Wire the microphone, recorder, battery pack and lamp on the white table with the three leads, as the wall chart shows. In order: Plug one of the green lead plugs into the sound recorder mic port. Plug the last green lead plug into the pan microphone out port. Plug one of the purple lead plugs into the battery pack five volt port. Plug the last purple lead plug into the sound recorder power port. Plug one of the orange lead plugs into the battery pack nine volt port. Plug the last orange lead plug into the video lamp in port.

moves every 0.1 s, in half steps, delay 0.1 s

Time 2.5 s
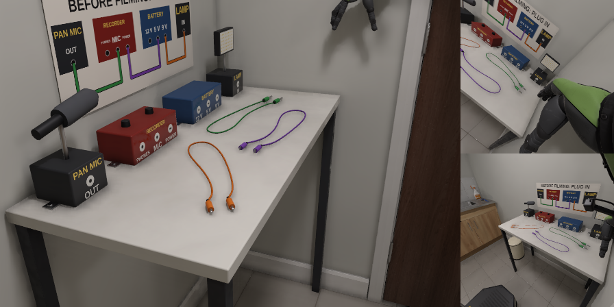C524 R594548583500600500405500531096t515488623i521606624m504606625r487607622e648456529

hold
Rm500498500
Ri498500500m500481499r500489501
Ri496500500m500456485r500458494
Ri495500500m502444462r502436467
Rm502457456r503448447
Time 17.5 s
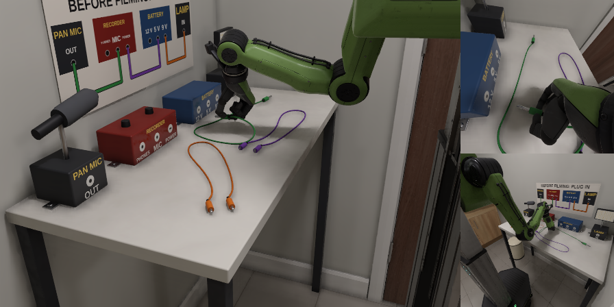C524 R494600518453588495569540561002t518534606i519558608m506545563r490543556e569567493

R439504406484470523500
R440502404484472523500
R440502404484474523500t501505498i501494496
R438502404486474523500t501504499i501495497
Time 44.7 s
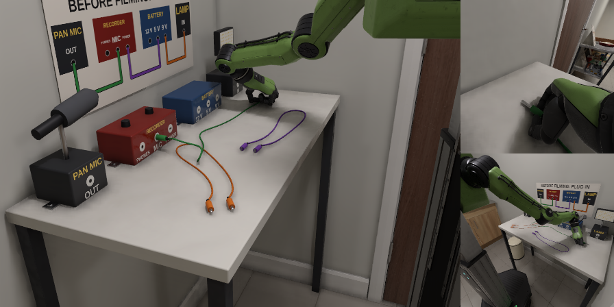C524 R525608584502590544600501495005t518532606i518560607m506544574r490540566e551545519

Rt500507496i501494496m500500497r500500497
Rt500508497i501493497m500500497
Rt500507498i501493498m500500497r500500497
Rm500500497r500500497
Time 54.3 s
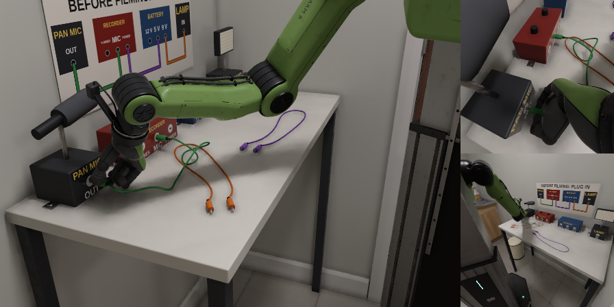C524 R434601429439575475527550582001t517535605i520558608m507545563r490543556e519561457

R471498509502498500500t506521488i505478484
R468498511502498500500t504521487i505479485
R471498509
hold
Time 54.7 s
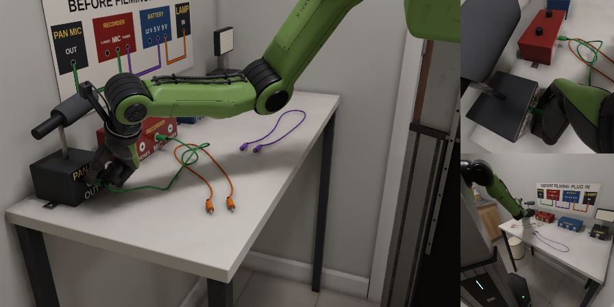C524 R431601431440576476527549583001t516535604i518558608m507545563r490543556e517560457

hold
hold
R490498499
R497498495498498501500
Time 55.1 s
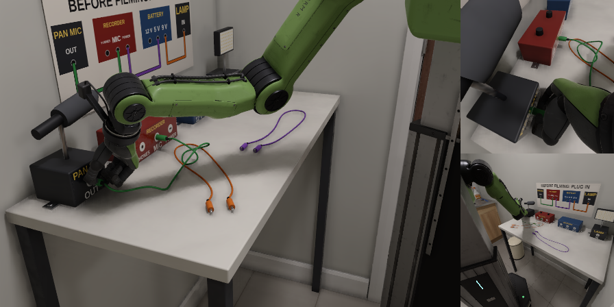C524 R431601431439576476528549583001t515536605i518558608m507545563r490543556e516559457

R500500492498498501500
R502500492498498501500
hold
R501500494
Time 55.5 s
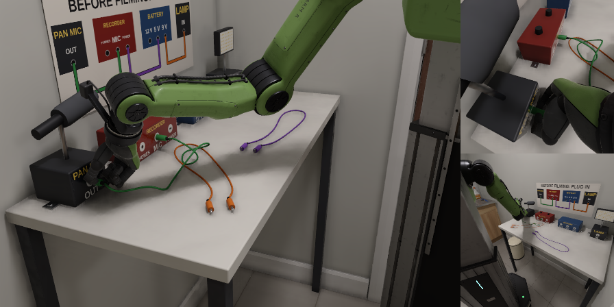C524 R431601430439575475527550582000t517536604i518558608m507545563r490543556e517560457

hold
hold
R501498496
hold
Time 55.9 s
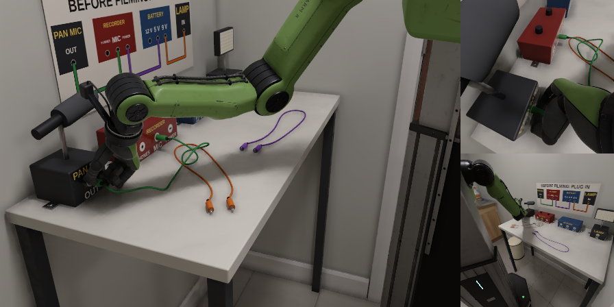C524 R431601430439575474527550582000t517536604i518558608m507545563r490543556e517560457

hold
Rt501511495i502487493
Rt499500500i500499500
Rt500498500i500501500
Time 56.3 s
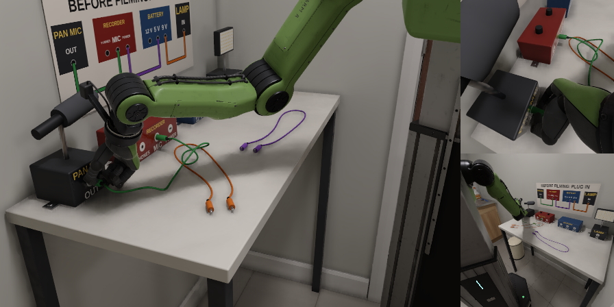C524 R432601430439575474527550582001t517536605i518559608m507545563r490543556e517560457

Rt500497501i500502500
Rt500496501i500502499
R502500500t500495501i499504499m500499503r500499502
Ri499504499m500499506r500499505
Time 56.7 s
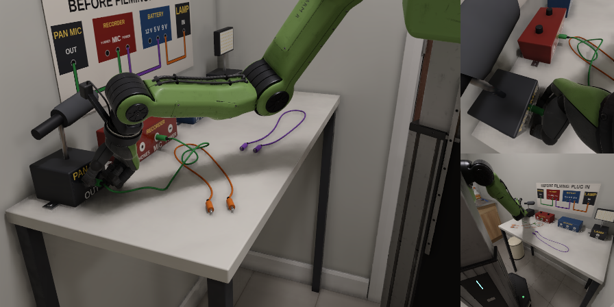C524 R432601429439575474526550582007t517532606i518563608m507544563r490543556e517560457

Ri500503499r500499505
R502494500i500501500m500500506r500499506
R507486498t501499501i500499500m500500506r500499505
R516474496t501497501i500501500r500499505
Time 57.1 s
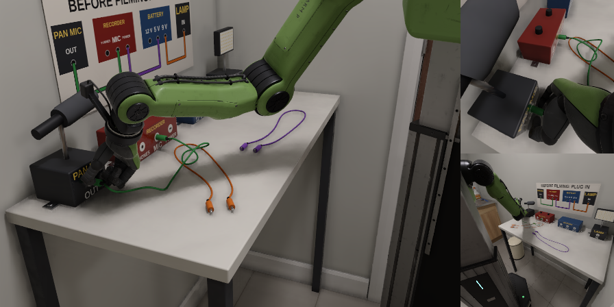C524 R432599429439575474526550583010t517529606i517566608m507543571r490541563e517560457

R525464492502498500500
R535460492501494502500t500498500i500502500
R545464493501490504500i500501500
R547476502504480507500
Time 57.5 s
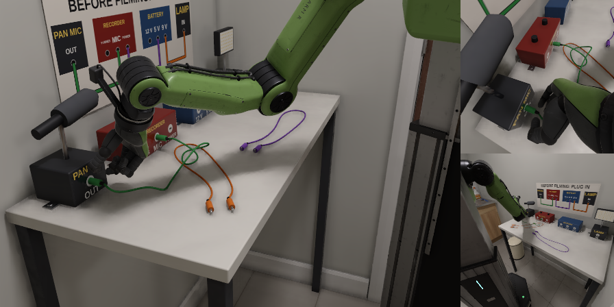C524 R439592428438574472522550584014t518527606i517568608m507544574r490540566e521561461

R545492518510466511500
R545504528513456514500
R542510531515450514500
R540510531519448513500
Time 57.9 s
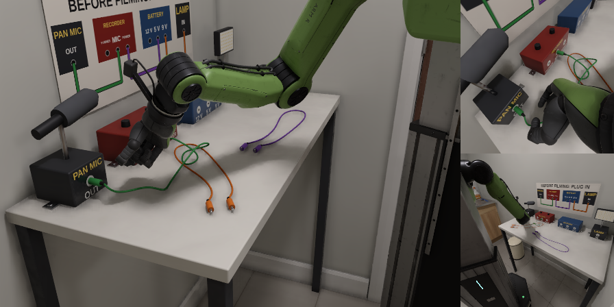C524 R448591432441571463496544590014t517526606i517568608m507544574r490540566e529561472

R538510530520446511500
R538512530522446510500
R536512530523448508500
R536510528523448506500
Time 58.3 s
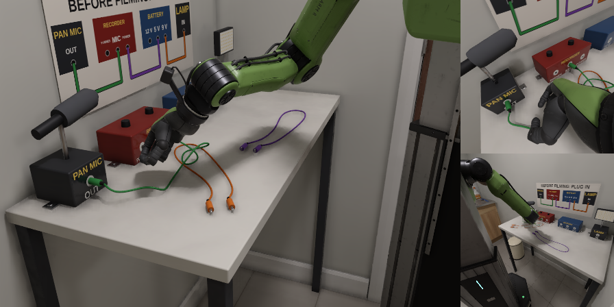C524 R456593438452574453458528586014t517526606i517568608m507544574r490540566e538553492

R534510527526448503500
R532510527527448501500
R532510527527448499500
R533508525528450497500
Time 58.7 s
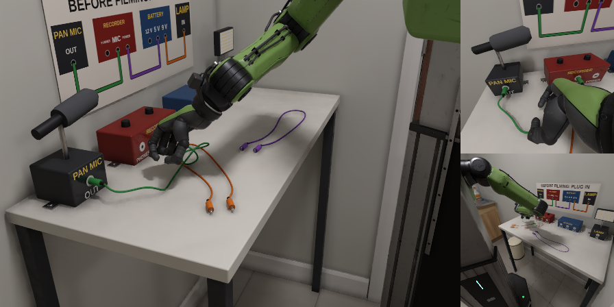C524 R465596445472584453424510564014t517526606i517568608m507544574r490540566e537534511

R533508525528450495500
R528508521526456494500
R521506516519468497500
R512504509511482497500
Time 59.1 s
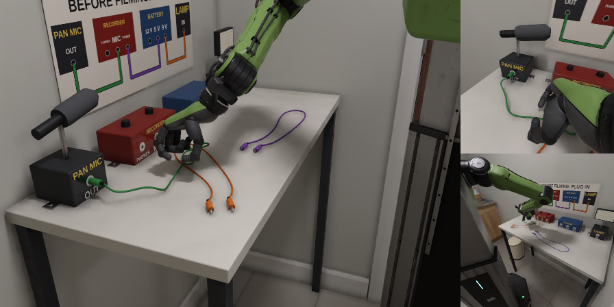C524 R471598449488592463408503539014t517526606i517568608m507544574r490540566e530519516

R507502504
hold
hold
hold
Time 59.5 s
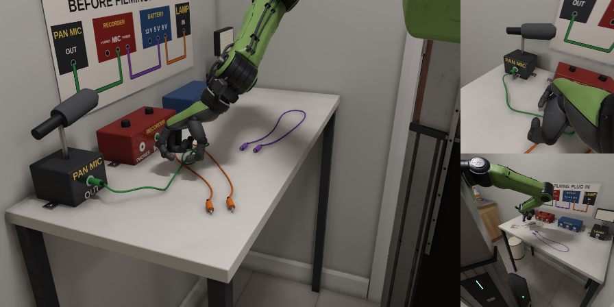C524 R472598450490593464407503536014t517526606i517568608m507544574r490540566e529517516

B497500500
B487500498
B472500495
B458500492
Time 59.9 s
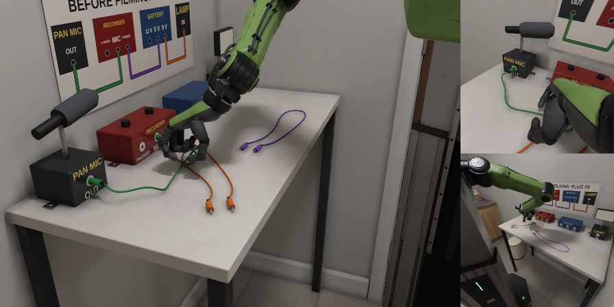C524 R474599452490593465407504537014t517526606i517568608m507544574r490540566e531517518

B448501489
B442501487
B440501489
B441500490
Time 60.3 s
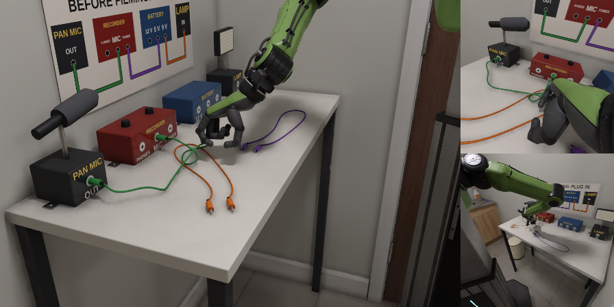C524 R497598472488593465408504540014t517526606i517568608m507544574r490540566e557517536

B446500490
B455500490
B468500492
B482500496
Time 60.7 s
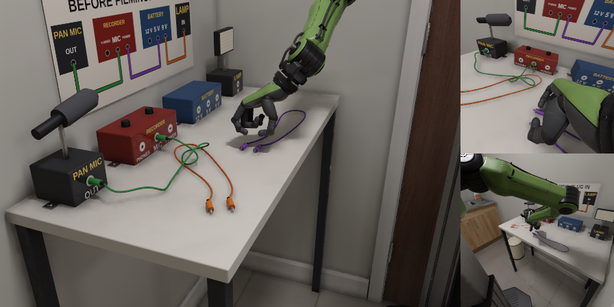C524 R515598487487593465409503542014t517526606i517568608m507544574r490540566e576517549

hold
hold
hold
hold
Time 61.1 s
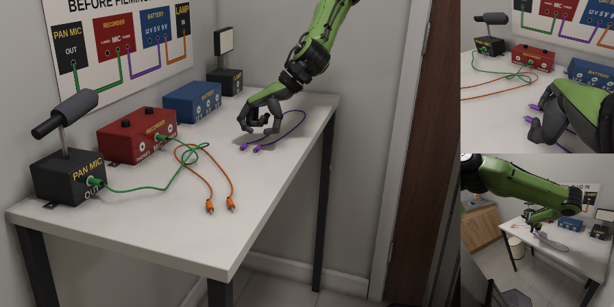C524 R515598487487593465410504543014t517526606i517568608m507544574r490540566e577517549

hold
hold
hold
hold
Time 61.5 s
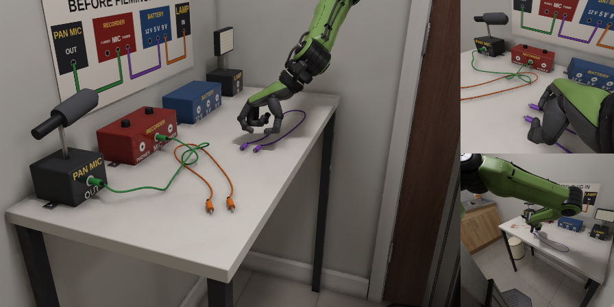C524 R516598487487593465410504543014t517526606i517568608m507544574r490540566e577517549

hold
hold
hold
hold
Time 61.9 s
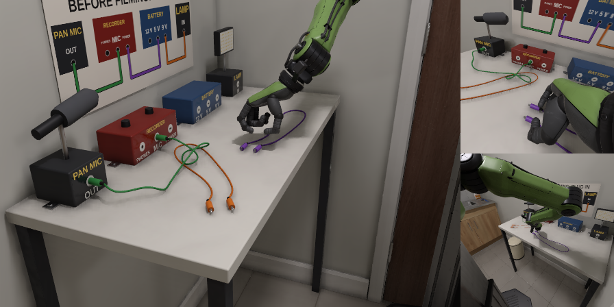C524 R516598487487593465410504543014t517526606i517568608m507544574r490540566e577517549

R494506500500500502500t500504500i500496500
R489512501t500509500i501491500
R485518502499498504500t500502499i500499499m500500499r500500499
R481522503499498504500t500501500i500498500m500500501r500499500
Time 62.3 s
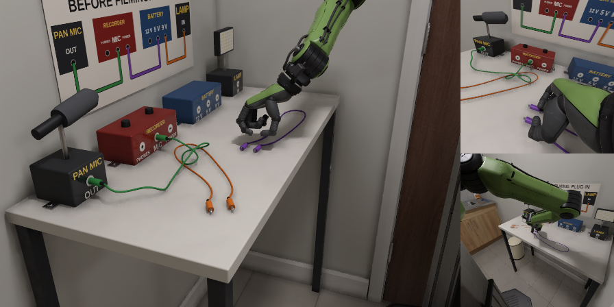C524 R514600487486593465409502542005t517532606i518562608m507544574r490540566e580522549

R481524503t500499500i500495500r500500501
R485520500501500502500t500502501i500496501r500500501
R492516498t500503500i501495500
R498514500t500504500
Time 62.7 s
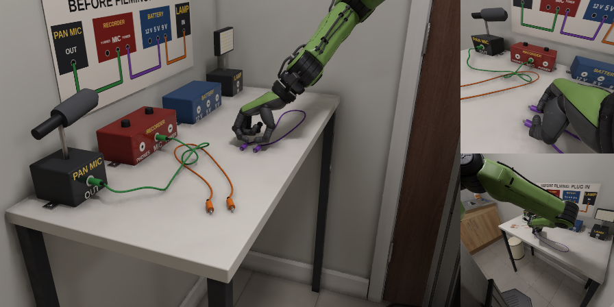C524 R511605488485592465409501542004t517532607i518559608m507543575r490540567e584528546

R498512500
R498510501t500503500
R493506502498500501500t500498500i500499500m500500499r500500499
R488506507t500498500m500500498r500500498
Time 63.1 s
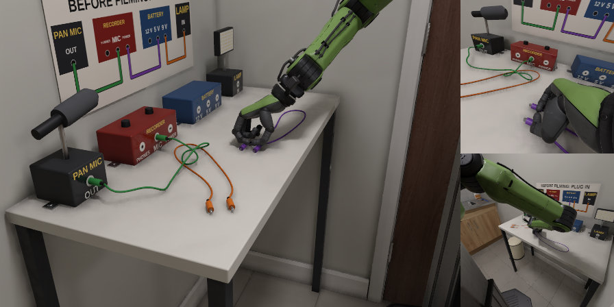C524 R510606488484592464409500542000t518536606i519556607m507544574r490540566e585531545

R485504509496500501500t500498500m500500497r500500497
R483504508496500501500m500500497
R483504508496500501500t500501500r500501498
R483504508498500501500
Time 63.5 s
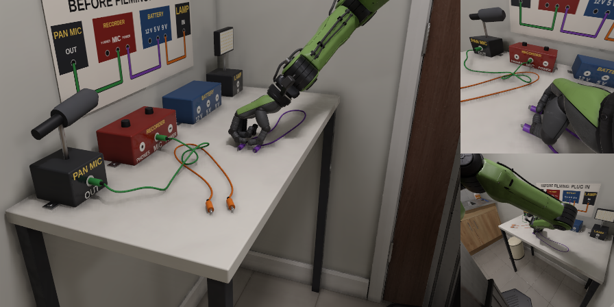C524 R507606489483591462409500541000t518535606i520552604m507544571r490540564e584530545

R485506509496500501500
R486508507496500501500t500502501i499504503m500500502r500499503
R486510507496500501500i499505503
R486510507498502501500t500499500i498509504
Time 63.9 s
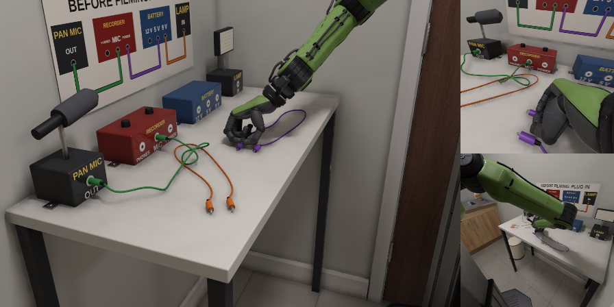C524 R504607491482589459409500541000t518535607i519554605m507543572r490540565e583530545

R491512504i498510505m499500502
R498514501i498508504r500500501
R500510500i500501501
R502512500500500500500i500500501
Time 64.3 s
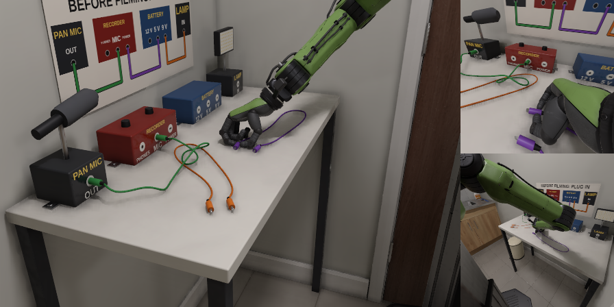C524 R503608491481589459409500542003t518534606i518561608m506543574r490540566e584532544

Ri500499501
Ri499500500
Rt500501500i500499500m500500499r500500498
Rm500500498
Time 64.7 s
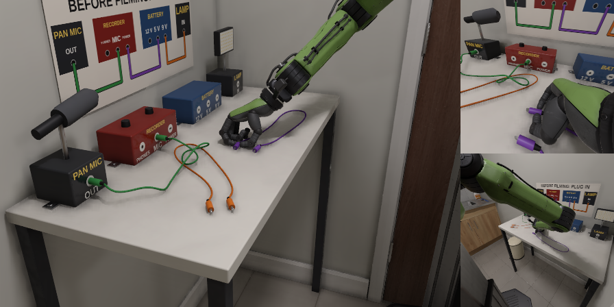C524 R503609491480589459409499542002t518534605i518561607m506543574r490540566e584532544

Rt499502500i500498500m500500497r500500497
Rt500505499i501495499m500500497r500500497
Rt500508497i501492497m500500497r500500497
Rm500500497r500500497
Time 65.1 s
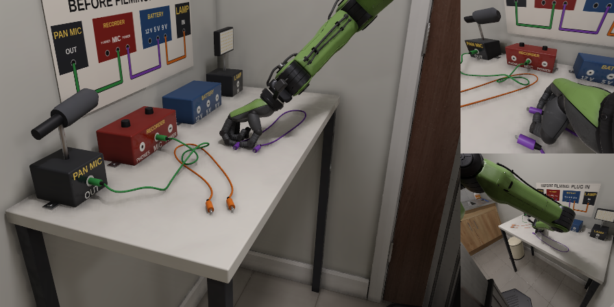C524 R503609491481589458409500542000t519537604i519559606m506544570r490540562e584533544

Rm500500497r500500497
Ri501494498m500500497
Rm500500497r500501497
hold
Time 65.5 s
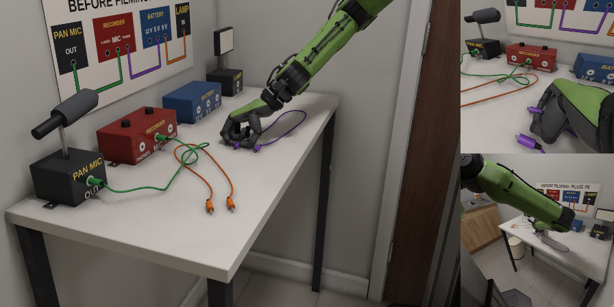C524 R503609491481589458409500542000t519537604i519559606m506544567r490540560e584533544

Rm501500497r500501498
hold
R501502502m500501498r500501499
R501492504
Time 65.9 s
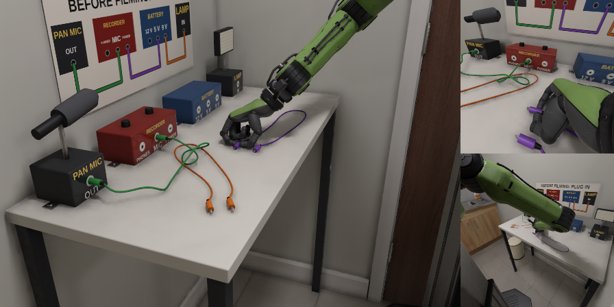C524 R503609491481589458409500542000t519537604i519559606m507544564r490541557e584533544

R500472506500502498500t500507497i501493498m500501499r500501499
R499454504500506498500t500506498i500494498r500501499
R494456507500516498500t500504499i500497499
R488466514502528500500t500503499i500498499
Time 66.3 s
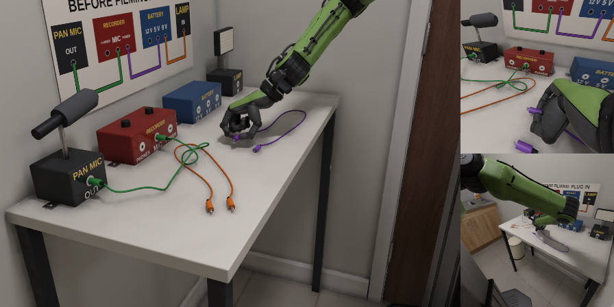C524 R502601492479589460412501547000t518537606i518558607m507545563r490543556e578522548

R483482525501544502500
R478494531499556504500
R478502531499562504500t501504498i501496498
R476502531500564502500t501505498i501495498
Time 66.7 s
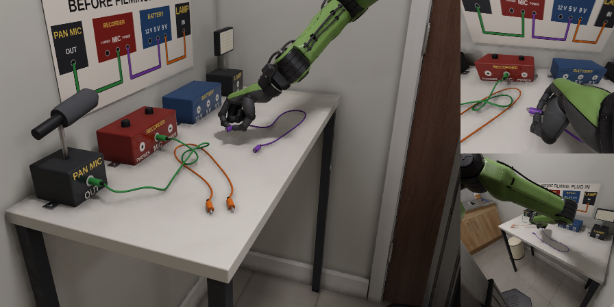C524 R498599499464589471435499576000t518537606i518559607m507545563r490543556e580531543

R476502531500564498500t501506497
R475502533501562496500t501507497i501494497
R475502533501562494500t500508496i501493496
R476500531502560490500
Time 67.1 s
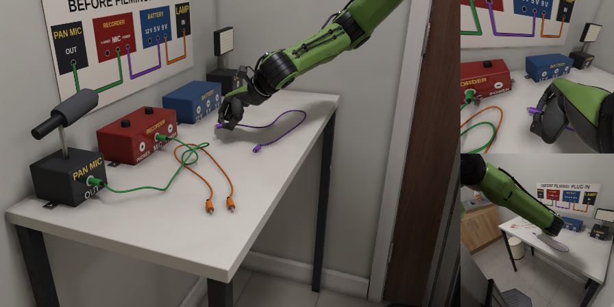C524 R493600505457589487471500596000t518537606i518559607m507545563r490543556e579543534

R482500522502548490500t501508496i502492496
R490500514501532494500
R496498509500516498500t501507496i501494497
Rt500504498i500496498
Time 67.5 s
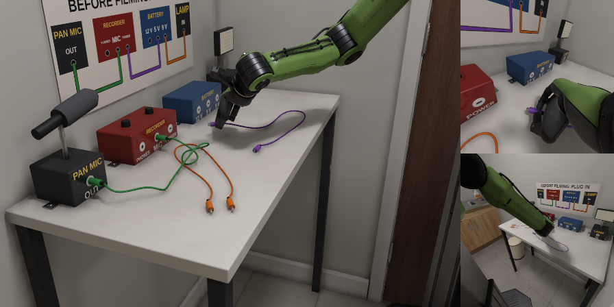C524 R490601510460592501502500600000t518537606i519559607m507545563r490543556e572550523

Rt500503499i500497499
hold
hold
R504498476496498501500m500500501
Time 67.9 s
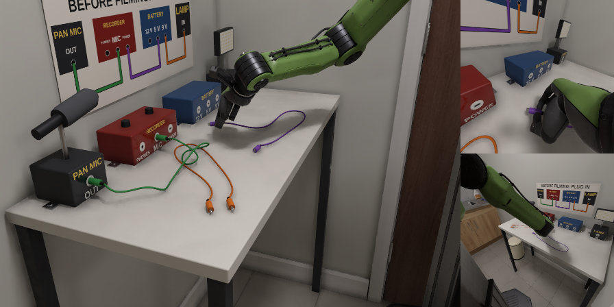C524 R490601510460592501502500600000t518537606i519559607m507545563r490543556e571550522

R509496449489496501500
R513492423485494502500
R513490406479492503500
R513490398476490504500
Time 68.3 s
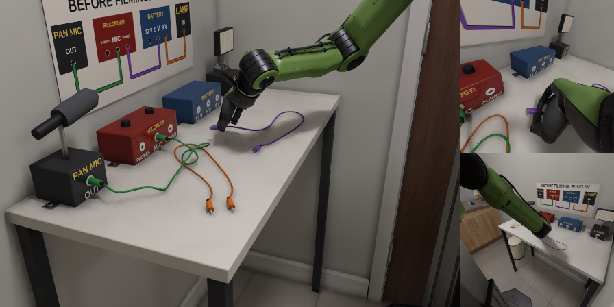C524 R492599498459591492499509600000t518537606i519559607m507545564r490543556e572553519

R513492398474490504500
R513492398474492504500
R516492397472492503500
R516490397472492503500
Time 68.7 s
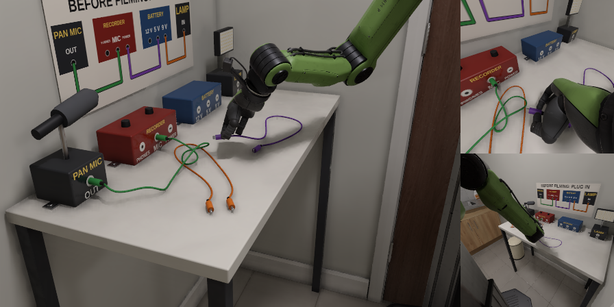C524 R494597476457586473492527596000t518537606i519559607m507545564r490543556e575560510

R514490396472494503500
R514492396470494503500
R516492397471494501500
R516492397471496499500
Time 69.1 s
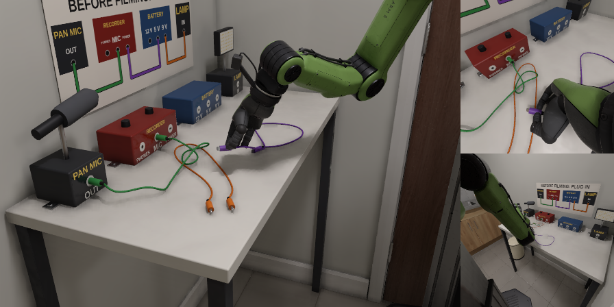C524 R498595453457578454487546588000t518537606i519559607m507545564r490543556e578566497

R515490401473496499500
R512494420480496499500
R507494446486498498500
R504498474
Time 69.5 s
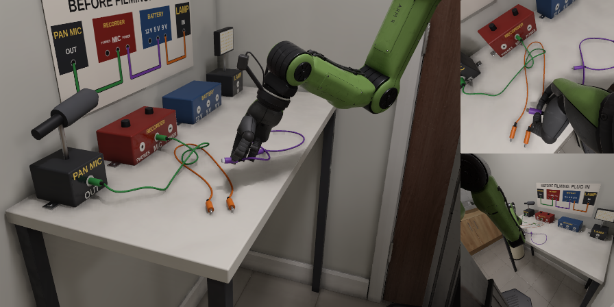C524 R500593435459569440486560579000t518537606i519559607m507545564r490543556e581569484

R502500490
R502500499498498501500
hold
R500500500500500500500t501504498r500500501
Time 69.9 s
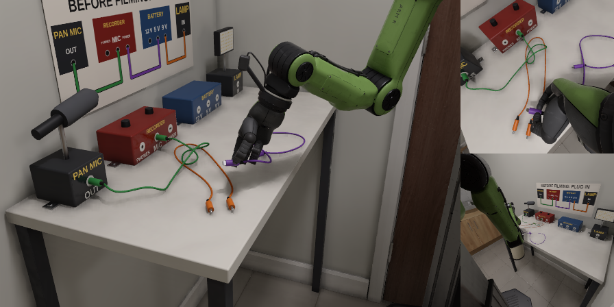C524 R501592433459567438485562577000t518537606i519559607m507545564r490543556e582570481

hold
B500500499
B497500492
B493500479
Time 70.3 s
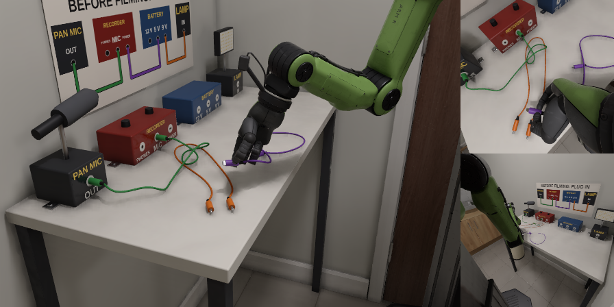C524 R500593433459568439486562577000t518537606i519559607m507545564r490543557e582570482

B489500463
R503498505 B485501449
B481501438
B478501431
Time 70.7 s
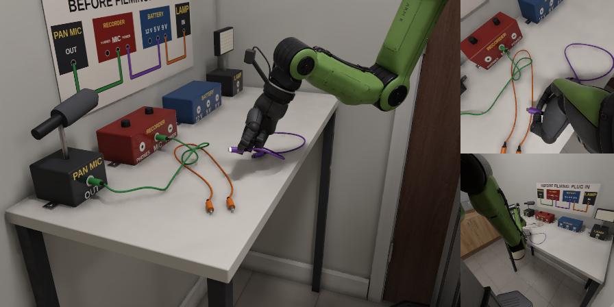C524 R505593456451568445497561579000t518537606i519559607m507545564r490543557e593570493

R502498500 B477502426
B477502425
B477502429
R500500500 B479501436
